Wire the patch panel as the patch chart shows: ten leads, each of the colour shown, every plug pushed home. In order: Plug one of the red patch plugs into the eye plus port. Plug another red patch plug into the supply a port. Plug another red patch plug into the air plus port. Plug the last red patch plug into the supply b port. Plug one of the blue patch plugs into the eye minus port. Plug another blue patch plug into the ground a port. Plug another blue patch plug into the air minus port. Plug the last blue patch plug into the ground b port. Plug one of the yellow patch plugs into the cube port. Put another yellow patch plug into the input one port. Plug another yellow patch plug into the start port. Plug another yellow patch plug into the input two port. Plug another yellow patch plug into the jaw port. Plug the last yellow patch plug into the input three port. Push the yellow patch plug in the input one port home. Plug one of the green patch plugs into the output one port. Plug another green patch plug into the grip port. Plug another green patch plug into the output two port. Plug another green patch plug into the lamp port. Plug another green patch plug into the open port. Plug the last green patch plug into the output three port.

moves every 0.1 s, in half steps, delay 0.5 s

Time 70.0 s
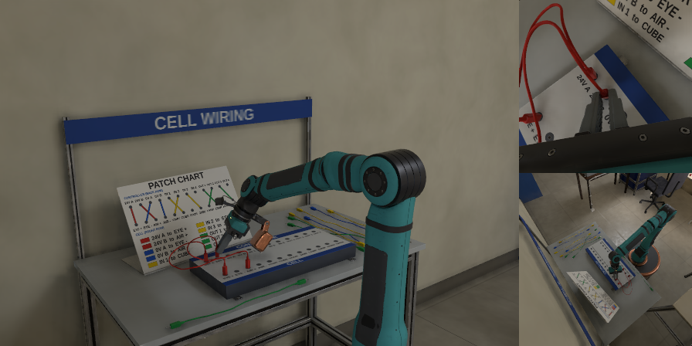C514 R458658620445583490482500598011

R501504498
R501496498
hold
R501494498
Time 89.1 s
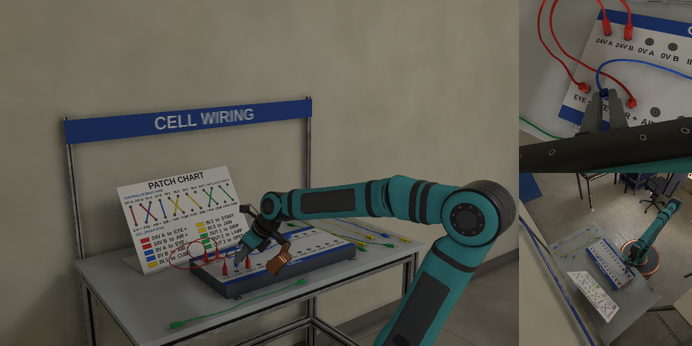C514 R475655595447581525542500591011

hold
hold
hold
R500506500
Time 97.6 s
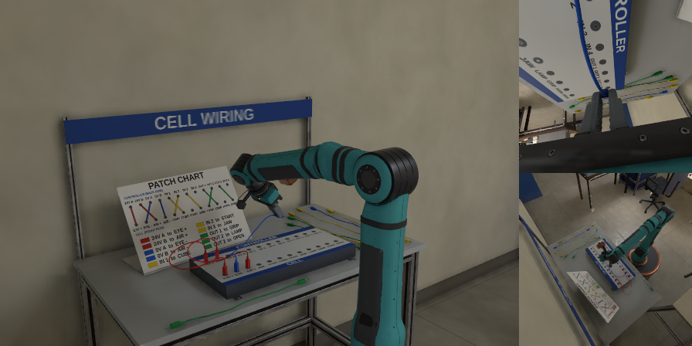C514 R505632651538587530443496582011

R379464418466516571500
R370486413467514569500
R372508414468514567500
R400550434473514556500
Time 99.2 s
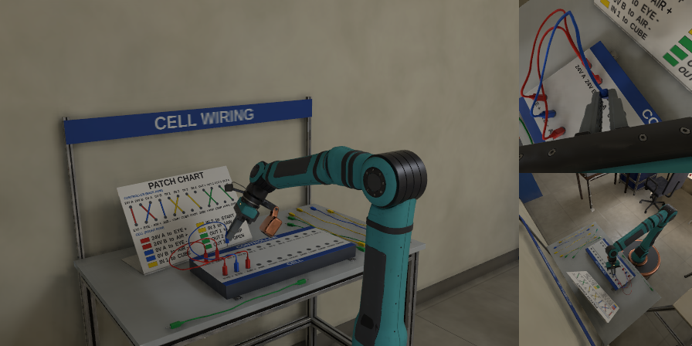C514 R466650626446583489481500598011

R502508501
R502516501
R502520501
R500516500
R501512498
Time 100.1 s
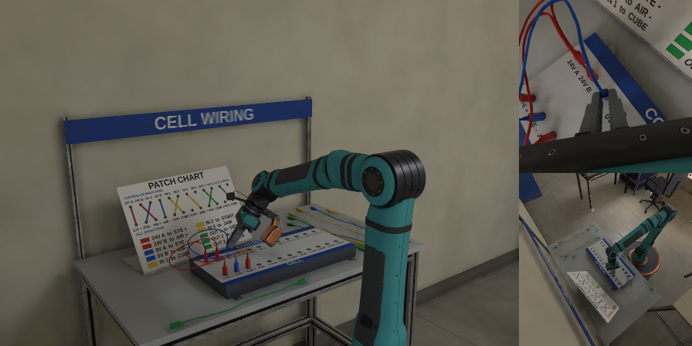C514 R466656626445583490483500598011

hold
R502508501
R502514501
R502518501
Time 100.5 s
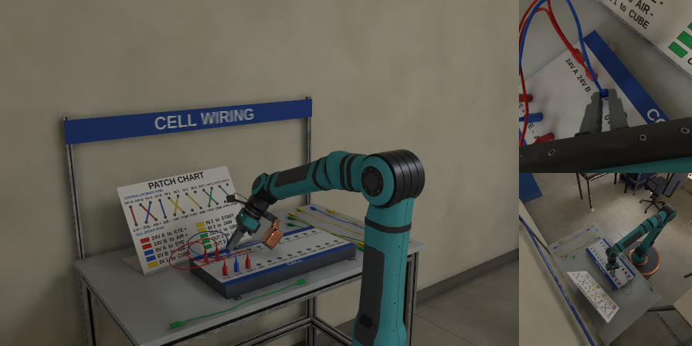C514 R466657626445583490482500598011

R500520500
hold
hold
R500512500
hold
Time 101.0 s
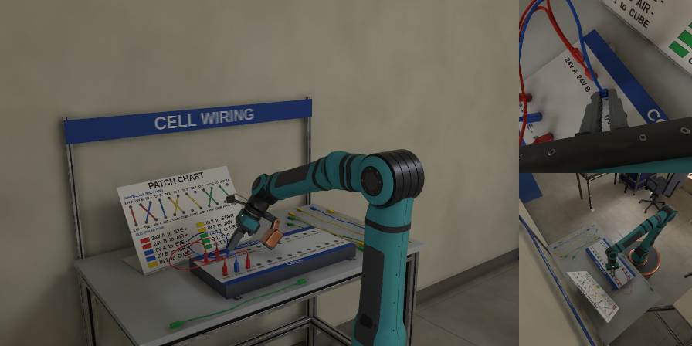C514 R466658626445583490482500598011

hold
R500504500
R500496500
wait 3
R503496499502500501515
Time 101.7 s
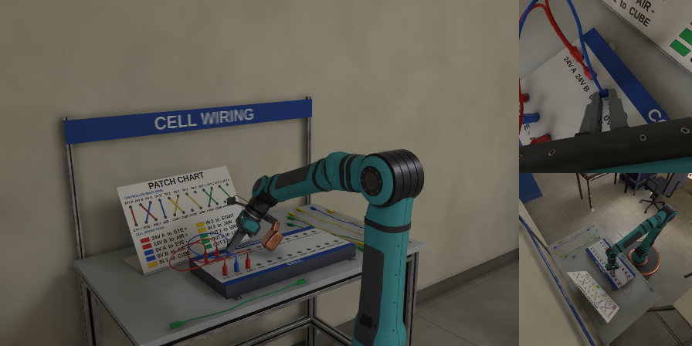C514 R466659626445583490482500598011

R503498499502500501512
hold
hold
hold
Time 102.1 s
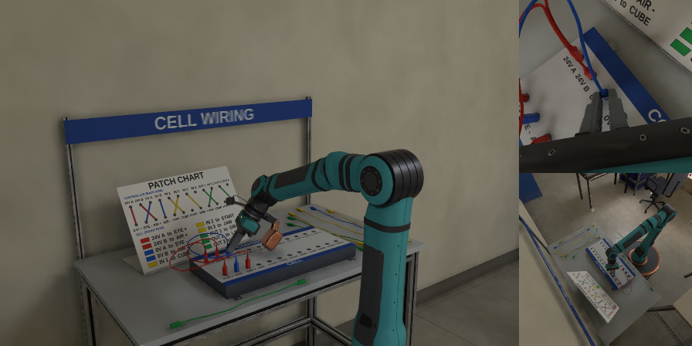C514 R466659626446583490482500598011

hold
hold
R511476502
R523450505
R540416511501502498500
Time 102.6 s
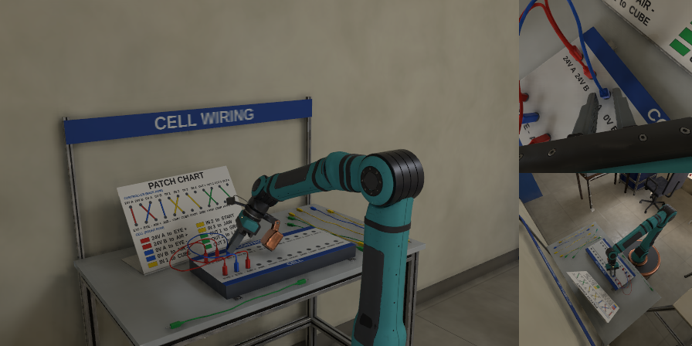C514 R467659626445583490482500598023

R555398517502506497500
R579396532504510490500
R603408549502514485500
R623426564502520478500
R635442571501526472500
R644456575499530467500
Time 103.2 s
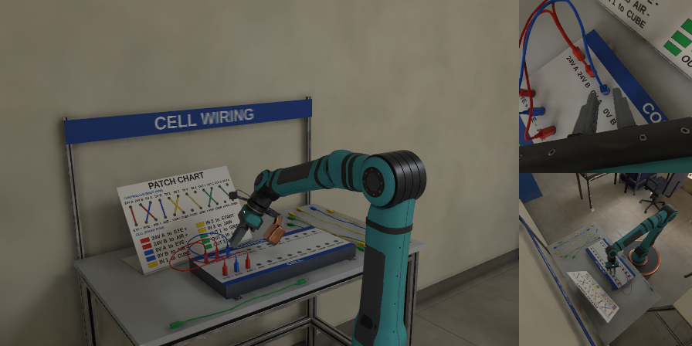C514 R472648628446584492483499599023

R648468577498532466500
R650480576497532463500
R653488575495534462500
R655496572492534460500
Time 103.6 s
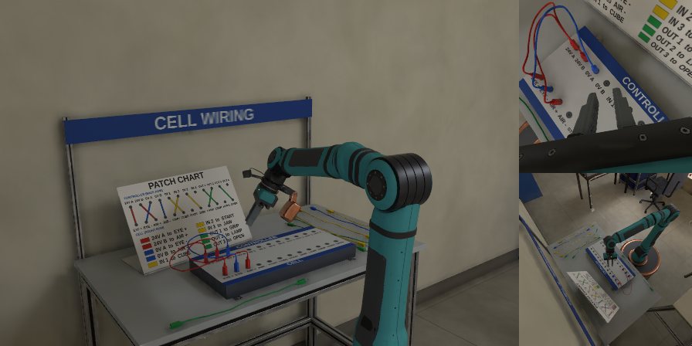C514 R488635636453588497492499600023

R657498573490536459500
R656500570488536458500
R656502570487536457500
R656500568486536458500
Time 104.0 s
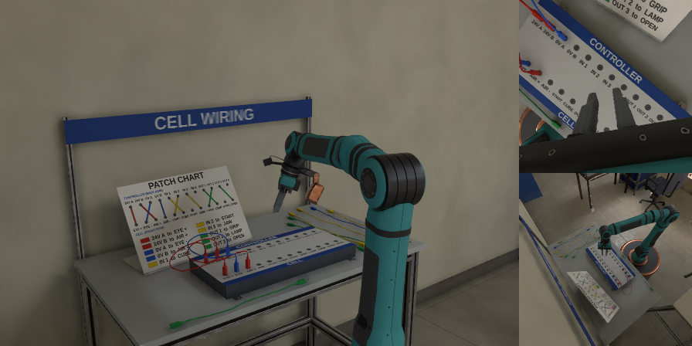C514 R512630649470595502510501600023

R656500568485538460500
R654502566484538462500
R652506565482538461500
R649520563480538464500
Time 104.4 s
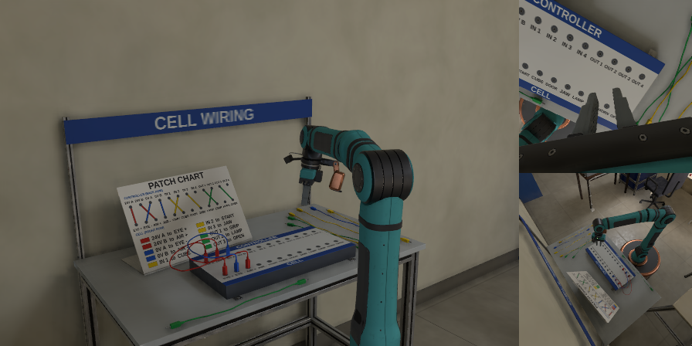C514 R541630663496600500532502595023

R645536561477538465500
R637560556475538468500
R626578551474536470500
R616592548475532473500
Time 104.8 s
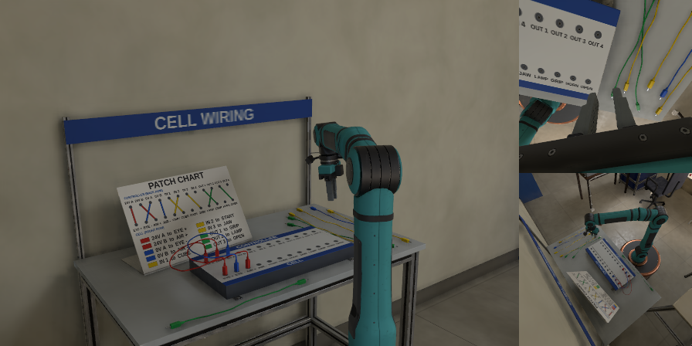C514 R563630673514599491550501587023

R607596544477528476500
R593588540480522483500
R574574532487516487500
R547546519493510493500
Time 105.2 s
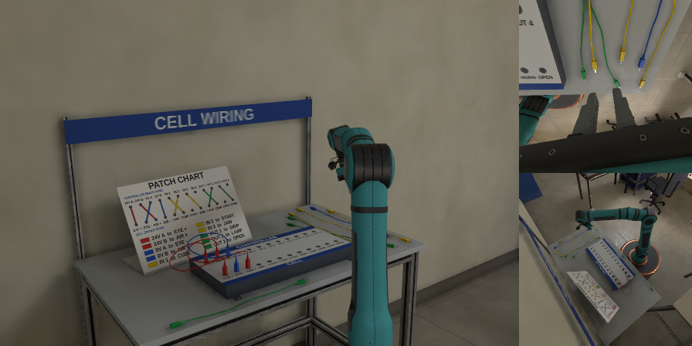C514 R587637684528592473568501573023

hold
R506504501
hold
R501498498
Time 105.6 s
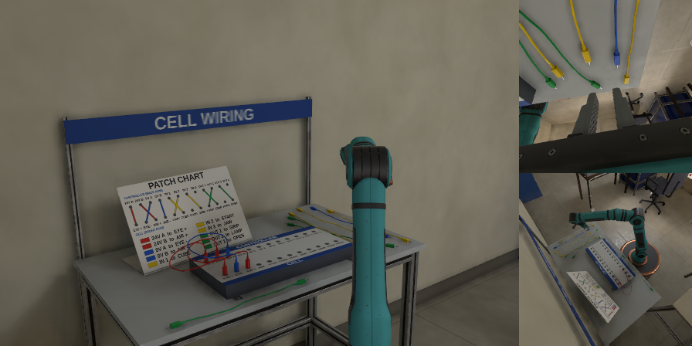C514 R605652692533584457579501561023

hold
R500508496494500494500
R501528494482500487500
R504550493470502479500
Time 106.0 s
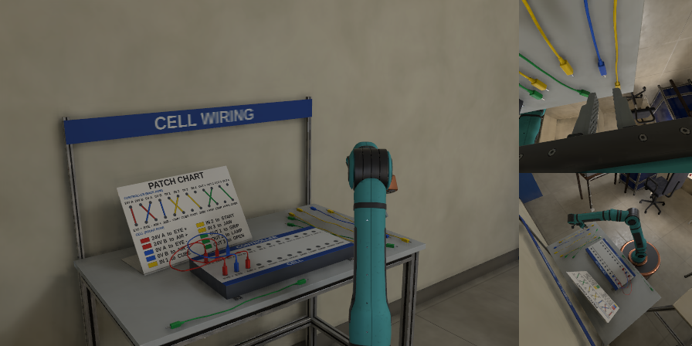C514 R609657694534582454581500559023

R506564490465504476500
R507564488470504479500
R507556485482502487500
R505540489
R502520492
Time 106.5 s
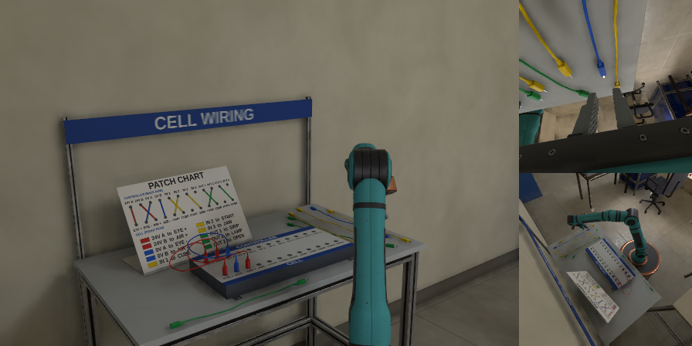C514 R609661693538576447581500559023

hold
hold
hold
hold
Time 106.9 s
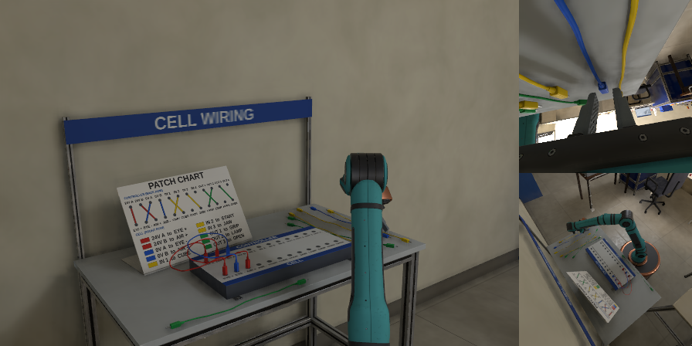C514 R610671692544565437582500557023

hold
hold
R499496497
hold
hold
R499496497500500500477
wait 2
R499498497
hold
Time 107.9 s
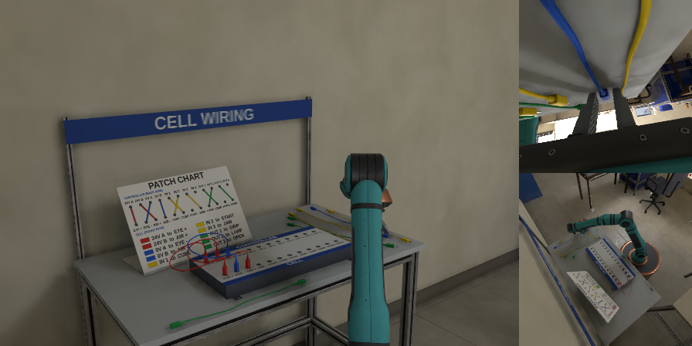C514 R611672691544565438582500557023

hold
R499478497502500501500
R499456494505500503500
R500424493510498506500
R499402490514498508500
R497380489519498512500
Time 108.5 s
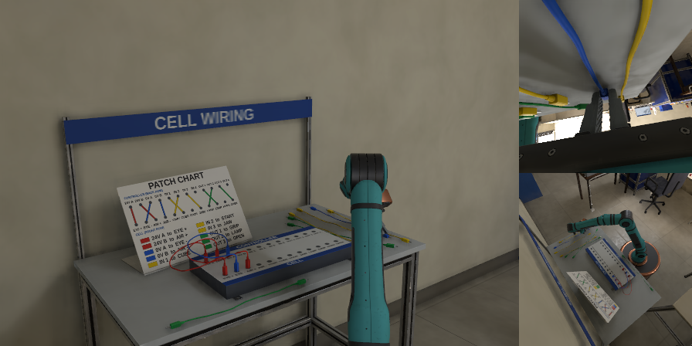C514 R610672691544564437582500557011

R497366486524498515500
R496358483526496518500
R495356481530496521500
R495356478531498522500
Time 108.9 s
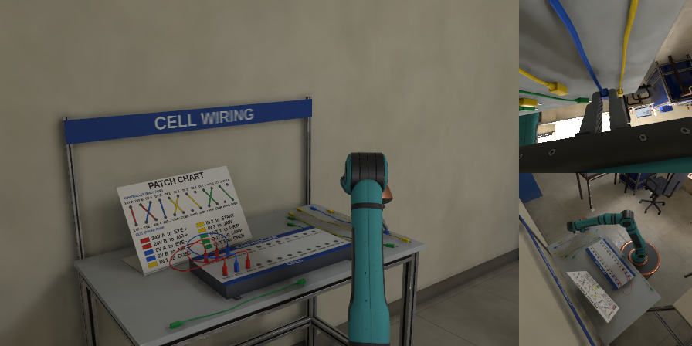C514 R610665691543567440582500558011

R495354478533498523500
R493354477533498523500
R492354479536498522500
R493354477536500522500
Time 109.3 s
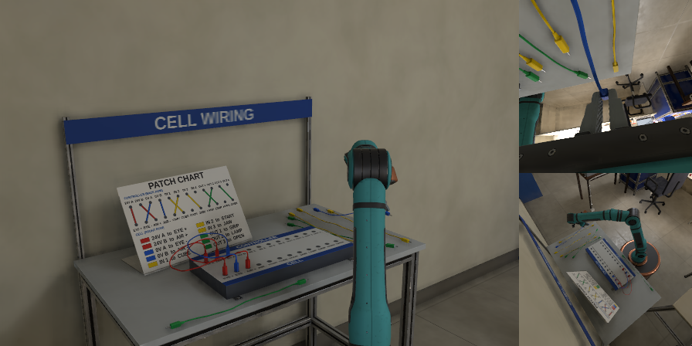C514 R610640689536580452580500559011

R493354477537500523500
R490352475537498523500
R488352474539498521500
R480354471537496520500
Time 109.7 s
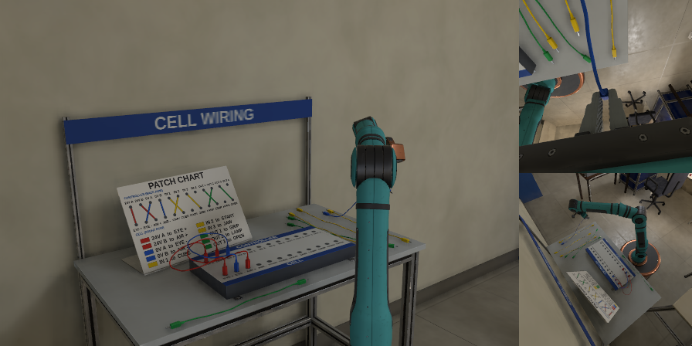C514 R609619686526591467580499560011

R471358468537494520500
R451370458535492519500
R426384448532490520500
R401412439524486522500
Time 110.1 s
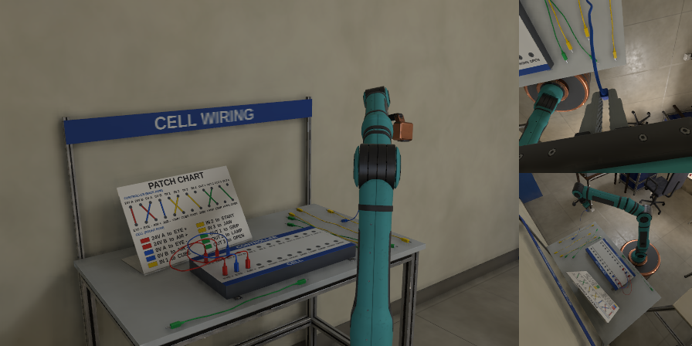C514 R607591682512599490580497560011

R381438434519484523500
R369464431514482523500
R365478426512482522500
R367486423511480521500
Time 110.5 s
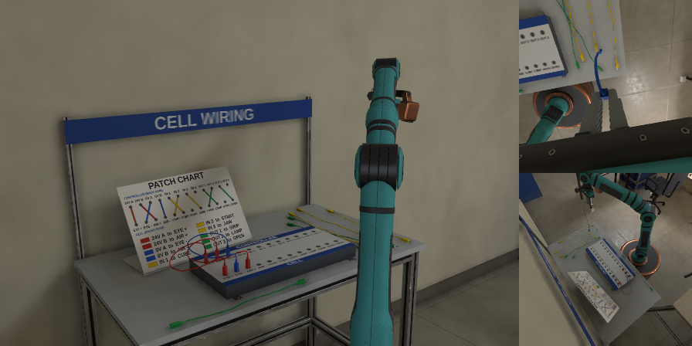C514 R600569676501599510578493562011

R374490422509482520500
R389494429507484516500
R410496440504486512500
R442498460
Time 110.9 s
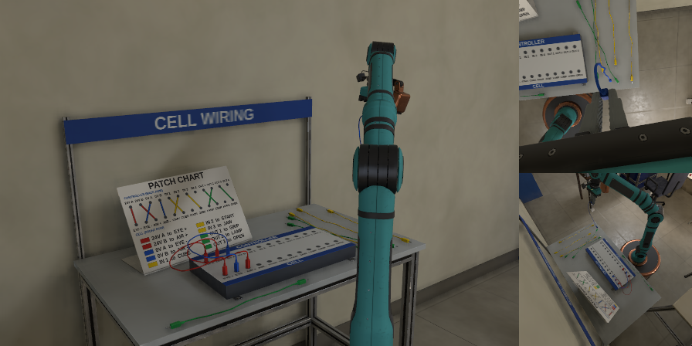C514 R580561665487597519572496569011

R473500479
R491500492501498503500
R499500497
hold
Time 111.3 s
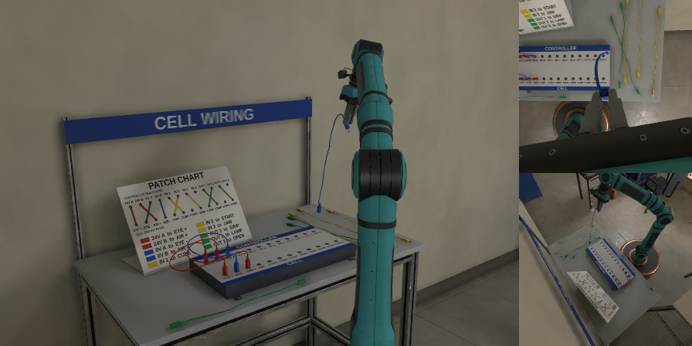C514 R560560653476595522566499575011

hold
hold
hold
hold
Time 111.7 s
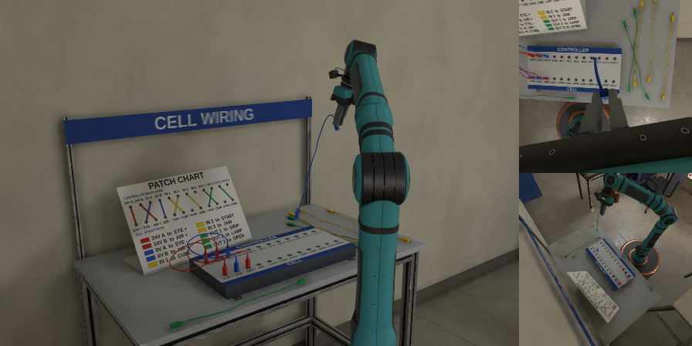C514 R557560651474594522564500577011

hold
hold
hold
hold
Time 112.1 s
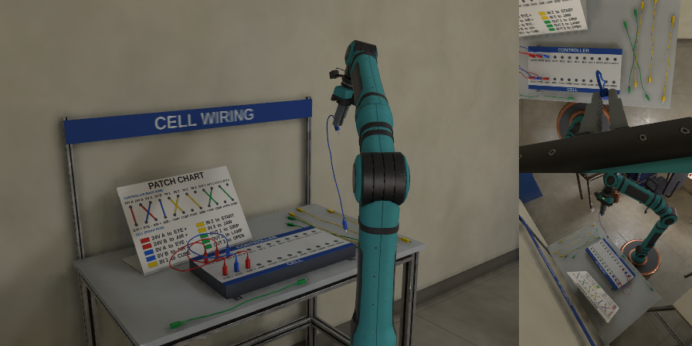C514 R557560651474594522564500577011

hold
hold
hold
hold
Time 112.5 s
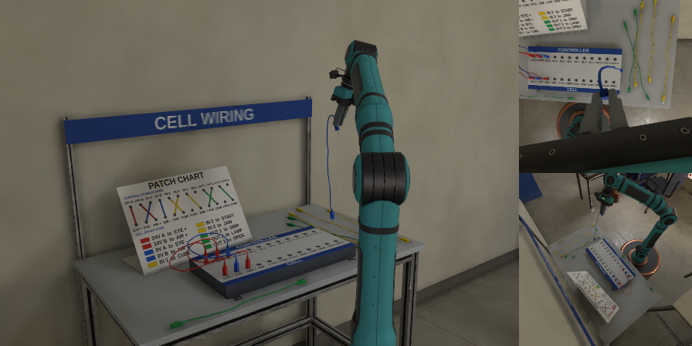C514 R557560651474594522564500577011

hold
hold
hold
hold
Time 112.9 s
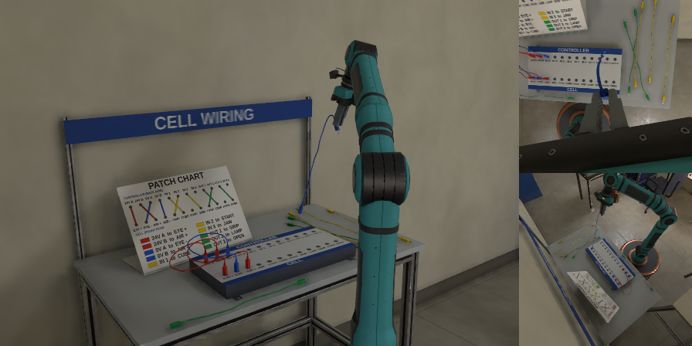C514 R557560651474594522564500577011

hold
hold
hold
R491528492498504499500
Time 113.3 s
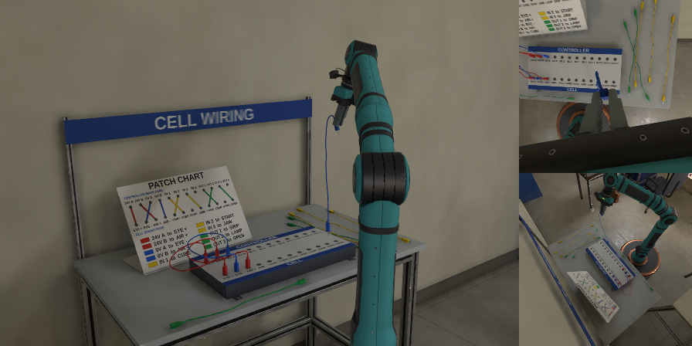C514 R557560651474594522564500577011

R482562487498506499500
R465596476498508499500
R449610464500508500500
R431612453503508502500
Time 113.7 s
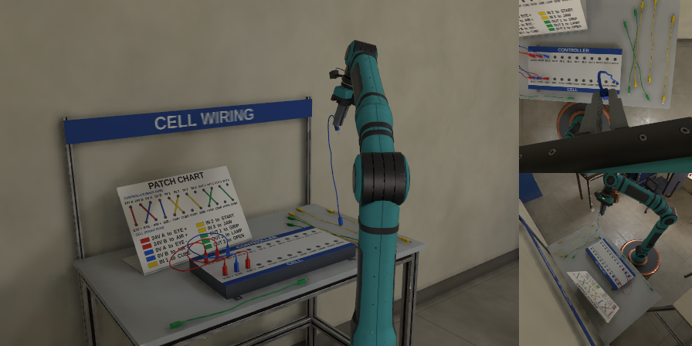C514 R557560651474594522564500577011

R414606445507506504500
R402598438509504508500
R396592436512502512500
R396592436513500513500
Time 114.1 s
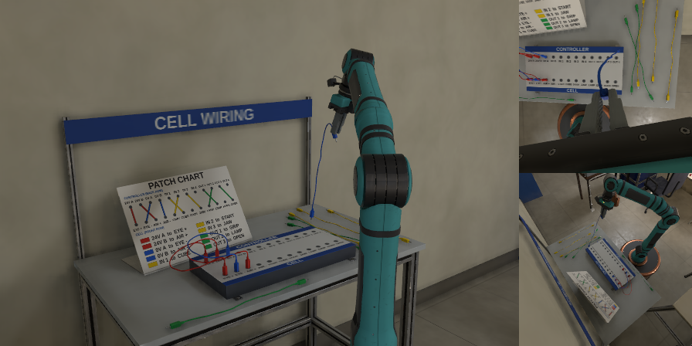C514 R553571649475594522566501575011

R396592436514498516500
R398596437514498516500
R399598438514496516500
R400600441514496516500
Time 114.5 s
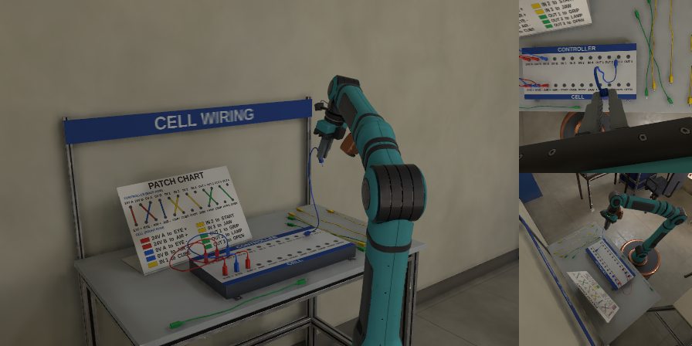C514 R537592639473592527569499572011

R404602443512494515500
R405606444511494516500
R411608443509494515500
R419610434508492514500
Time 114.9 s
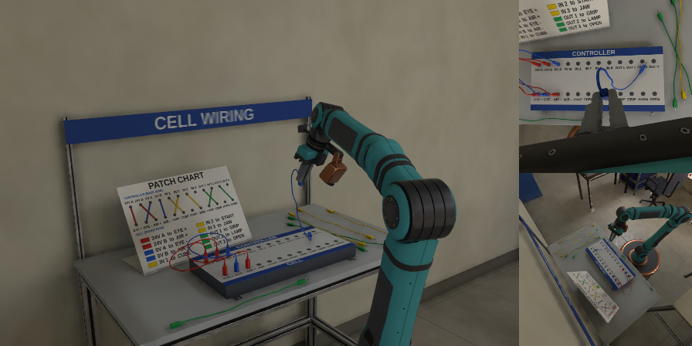C514 R519608629465587534569499572011

R429608428507492511500
R447602434506494509500
R464596447505496508500
R479580466
